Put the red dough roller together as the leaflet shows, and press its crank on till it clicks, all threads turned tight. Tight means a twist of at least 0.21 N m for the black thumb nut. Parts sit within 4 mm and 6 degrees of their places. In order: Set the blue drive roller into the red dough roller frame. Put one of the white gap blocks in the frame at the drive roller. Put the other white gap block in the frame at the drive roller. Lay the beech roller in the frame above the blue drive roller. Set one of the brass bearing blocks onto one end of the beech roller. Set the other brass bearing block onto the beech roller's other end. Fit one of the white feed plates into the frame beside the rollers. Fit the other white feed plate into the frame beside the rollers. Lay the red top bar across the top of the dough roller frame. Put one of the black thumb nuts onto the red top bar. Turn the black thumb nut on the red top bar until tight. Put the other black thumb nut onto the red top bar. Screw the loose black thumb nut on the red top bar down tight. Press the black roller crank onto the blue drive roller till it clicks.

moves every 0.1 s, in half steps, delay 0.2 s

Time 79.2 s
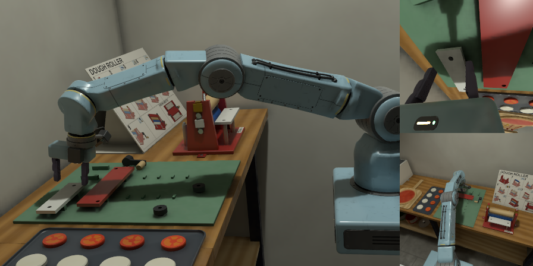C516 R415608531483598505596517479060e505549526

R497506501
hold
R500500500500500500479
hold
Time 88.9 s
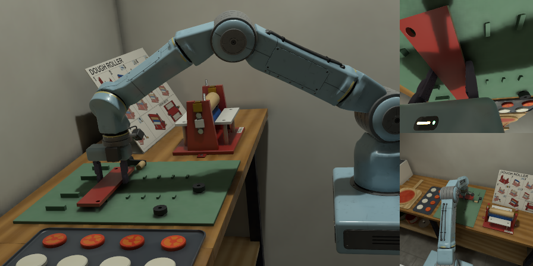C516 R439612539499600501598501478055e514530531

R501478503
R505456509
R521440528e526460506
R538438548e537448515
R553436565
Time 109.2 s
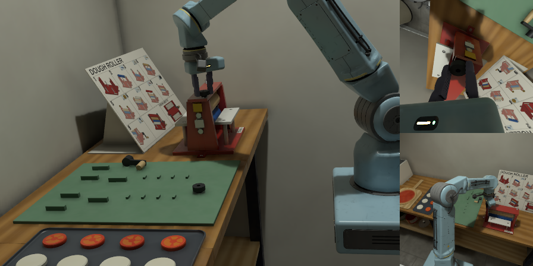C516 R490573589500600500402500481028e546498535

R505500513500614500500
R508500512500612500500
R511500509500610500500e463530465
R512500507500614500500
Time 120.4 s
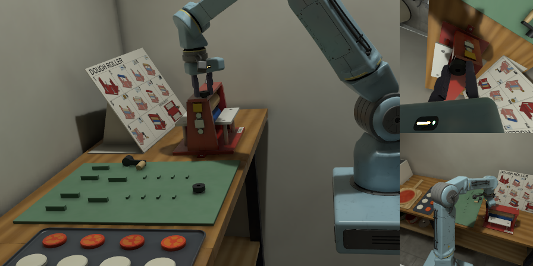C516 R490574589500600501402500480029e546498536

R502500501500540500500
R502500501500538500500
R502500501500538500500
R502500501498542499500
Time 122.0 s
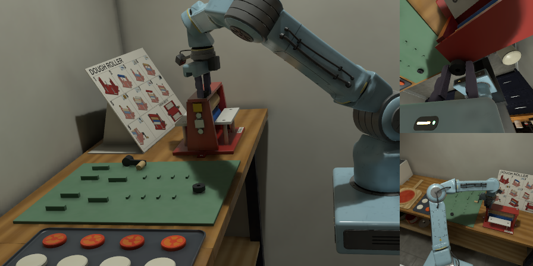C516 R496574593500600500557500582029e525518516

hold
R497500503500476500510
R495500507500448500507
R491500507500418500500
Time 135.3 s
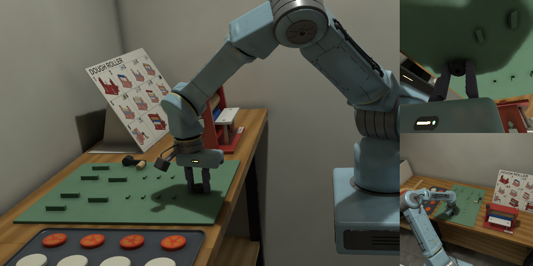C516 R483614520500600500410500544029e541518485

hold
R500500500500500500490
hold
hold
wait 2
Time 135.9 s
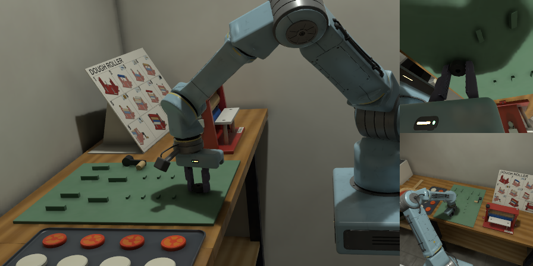C516 R483614520500600500410500544028e541518485

R501478503
R501456509500494500500
R505442530500476500500
R508436555500458500500
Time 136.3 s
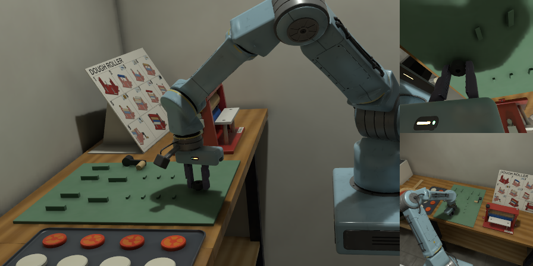C516 R483609521500600500410500543028e543515486

R510430576500444500500
R512428587500432500500
R513428594500422500500
R513428594500416500500
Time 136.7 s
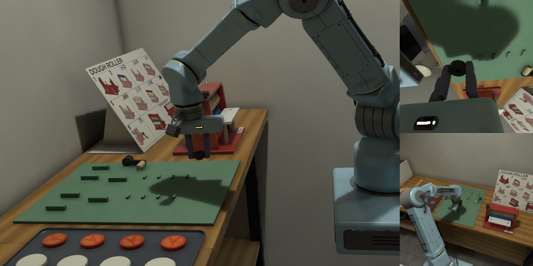C516 R485594536499600500400499502028e548503503

R512430592501412498500e524466577
R511430589503410499500e523474570
R511436584500412500500e521478565
R510440580500416500500
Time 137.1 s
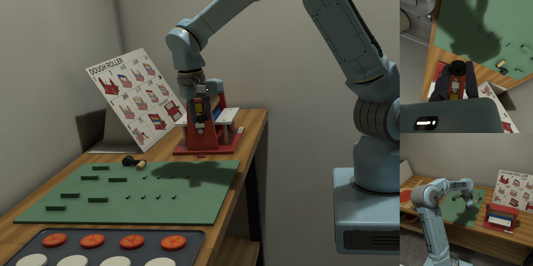C516 R488580554500600500415500447028e553496518

R509446582500418500500
R510454580500420500500
R509464582500422500500
R511474584502422501500
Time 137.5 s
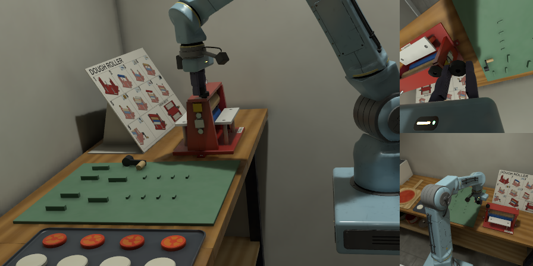C516 R491566575500600500470500404028e557492534

R511482589502422501500
R512490592500424500500
R512500592500426500500
R511504593500426500500e479518550
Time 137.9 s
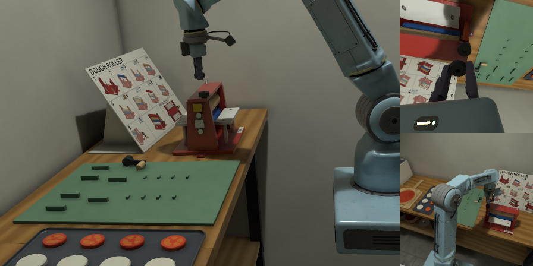C516 R493562594500600501529501404028e556493545

R513506600500424500500e479522556
R514508608500422500500e481524568
R517510611500426500500e485528574
R513510609502432501500e486534576
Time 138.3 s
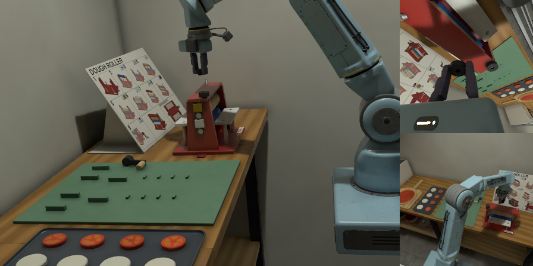C516 R496563616500600501577500436028e551498558

R512512596499444502500e488534571
R511514578499456502500
R506522548502474501500
R502532520502488501500
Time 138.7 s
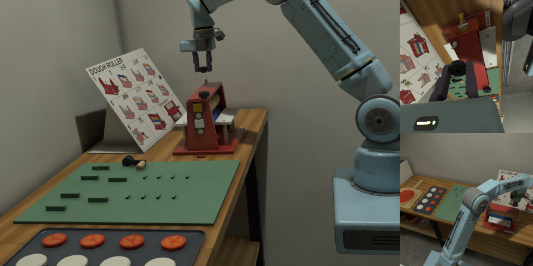C516 R499565636500600500595500470028e549504570

R500522504500496500500
hold
hold
hold
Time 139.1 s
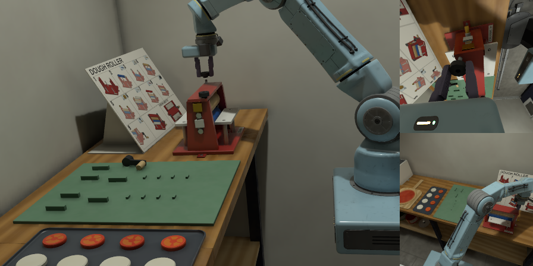C516 R499570640500600501598501479028e548507576

hold
R500504500
R501508498
R501510498
R501510498
R500512500
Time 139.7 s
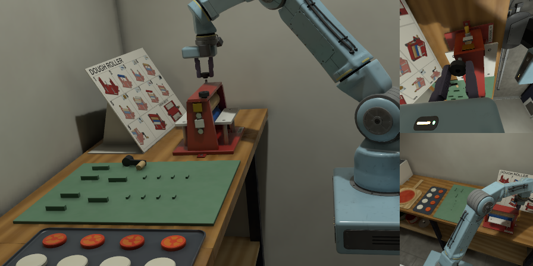C516 R499570640500600501598501479028e548507576

R500512500
R500510500
hold
hold
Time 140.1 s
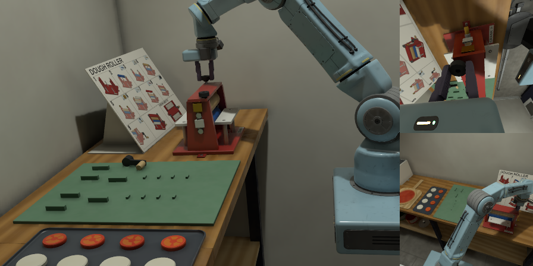C516 R499573640500600501598501479028e548507576

R499500497500522500500
R498498495500550500500
R494498493500578500500
R492498492500598500500
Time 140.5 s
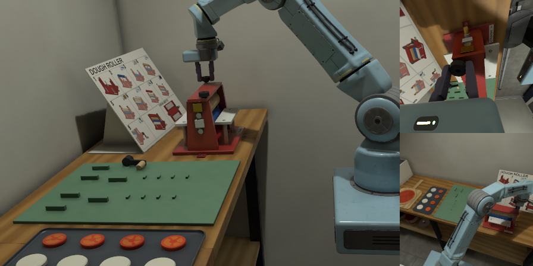C516 R499573639500600501595501467028e547507575

R490498494500606500500e469510474
R487498495500608500500
R486498496500608500500
R487498499500608500500
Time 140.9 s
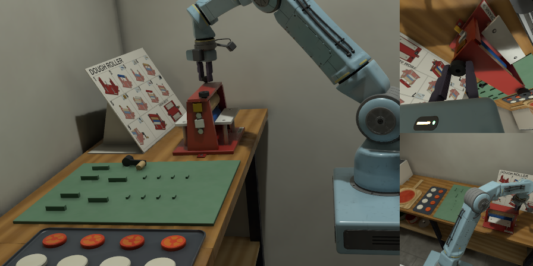C516 R498573638500600501556501417028e542508571

R486498503500610500500
R487498505500608500500e462530488
R488498508500606500500e462532488
R490498509500608500500e464532494
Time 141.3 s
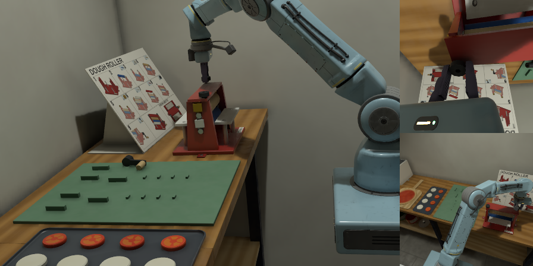C516 R495573637500600501467501406028e533514566

R491498511500608500500e465534496
R493498512500608500500e468536500
R495498513500608500500e469536502
R496498514500608500500e471538503
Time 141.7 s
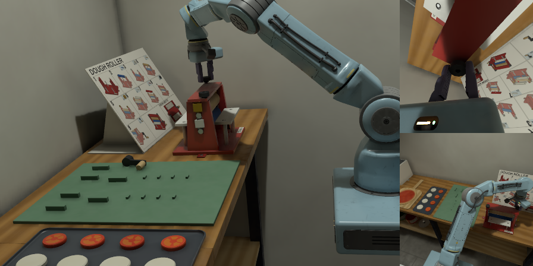C516 R493573639500600501413501451028e527519565

R501496513499608502500e472538504
R502496512499608502500
R504496510500608500500
R507496509500608500500
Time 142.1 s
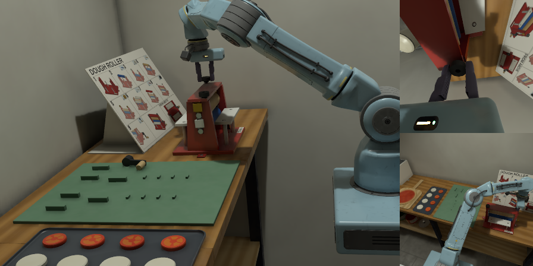C516 R493573642500600500409500541028e520529566

R508496508500608500500e477540503
R508496506500610500500e475544503
R509496504499610502500e479542504
R508496501501604503500e480540501
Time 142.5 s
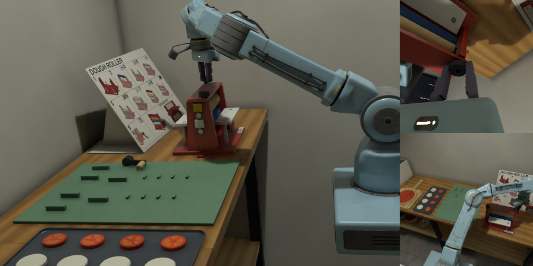C516 R495573644500600500458500591028e516535566

R504496500502578501500e486530503
R501496498499550502500
R500496500499538502500
R500496500502536501500
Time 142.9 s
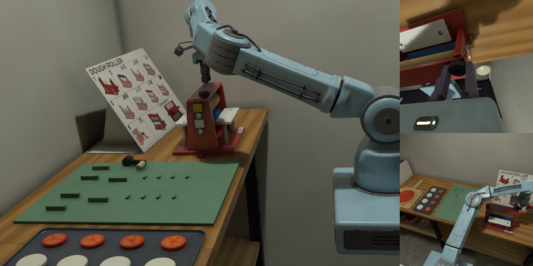C516 R497573644500600500530500595028e511544566

R500496500501536503500
R498496499499536502500
R498496499499530502500
R497496501501522503500
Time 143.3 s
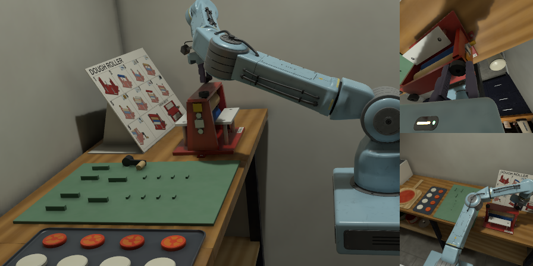C516 R498573643500600500555500583028e510547566

R497496501501518503500
R497496501499518502500
R497496501499518502500
R497496501501518503500
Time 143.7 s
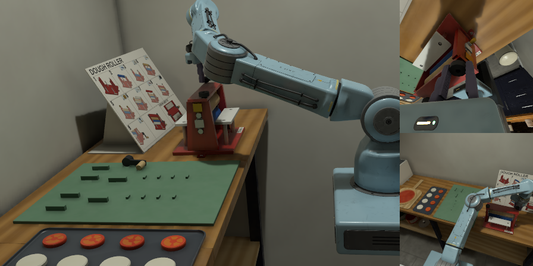C516 R499573643500600500570500572028e509549566

hold
hold
R495496507499478502510e504494506
R494496510499450502507e509484510
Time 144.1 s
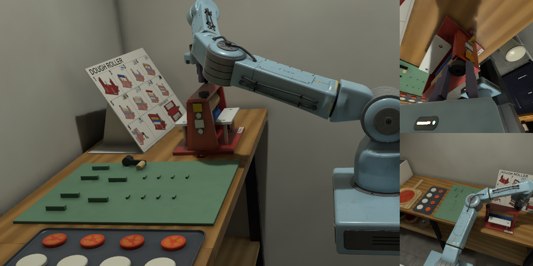C516 R499573643500600500578499563028e509550566

R490496513501420503500
R489498511502396501500
R487498505500386500500
R484500502500386500500
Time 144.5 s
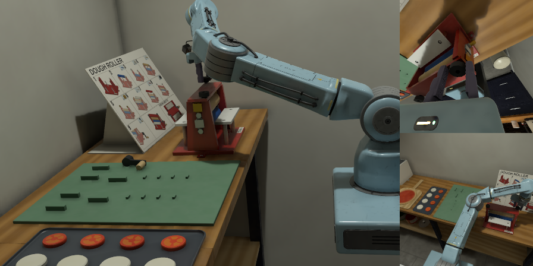C516 R497573645500600501542500591035e512544567

R484500498500388500500e520462499
R485500494500390500500e520466499
R486500492500388500500e523462497
R488498488500386500500e524462495
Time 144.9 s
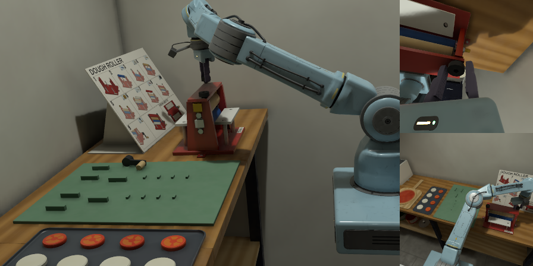C516 R494573645500600500457500590035e517535567

R491498485500388500500e524462495
R493500484501390498500
R499500482501386498500
R502500484500388500500
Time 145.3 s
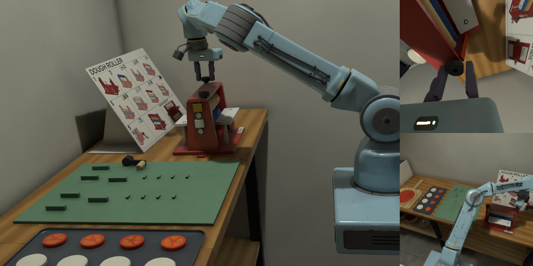C516 R492573642500600500407500536035e521528567

R506500485500388500500e532462496
R508498486500388500500e529466497
R510500487500388500500e534466501
R515500491500390500500e537468505
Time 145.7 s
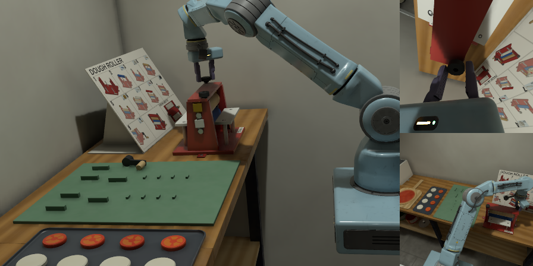C516 R492573639500600501413500452035e528519566

R518500494500390500500e538470507
R515498495500388500500e538472512
R515498500500388500500e537476515
R516500504500392500500e534482516
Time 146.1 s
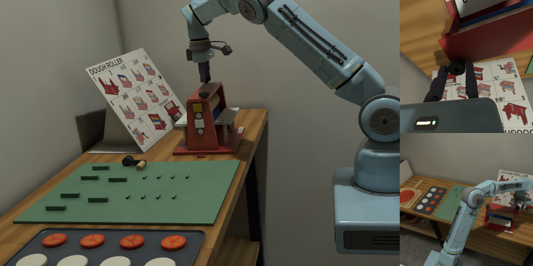C516 R495573637500600501479501402035e535512567

R514500508500394500500e531486519
R513500510500396500500e528488520
R509500510500410500500e522494520
R502500510499434502485
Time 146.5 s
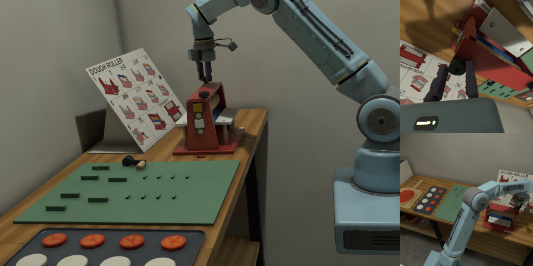C516 R498573638500600501567500426035e544507572

R498500506499482502500
R496500500500530500500
R491500496500570500500
R487500495500596500500
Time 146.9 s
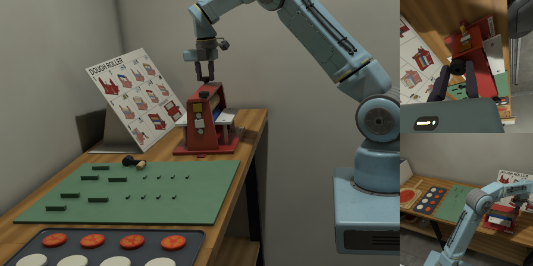C516 R499573639500600500589500455030e546507574

R484500496500610500500e465514475
R484500498500616500500
R483500499501618498500
R483500504500614500500
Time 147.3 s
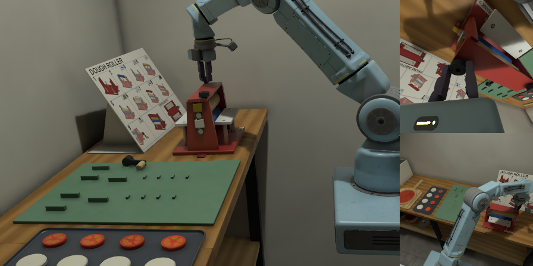C516 R498573637500600500544500410029e541509570

R484500507500614500500
R485500509500618500500e458534487
R486500512500616500500e457538489
R490500513500614500500e463538495
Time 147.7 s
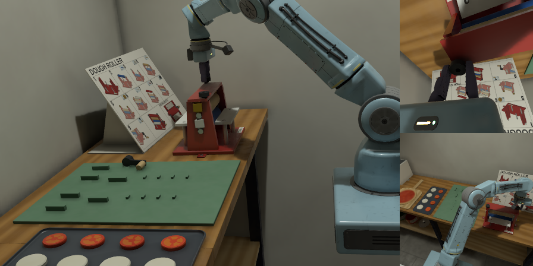C516 R495573637500600500460500408029e534513567

R492500514500614500500e466538499
R494500515500616500500e465540501
R498500516502616501500e467540501
R500500515502614501500e471540503
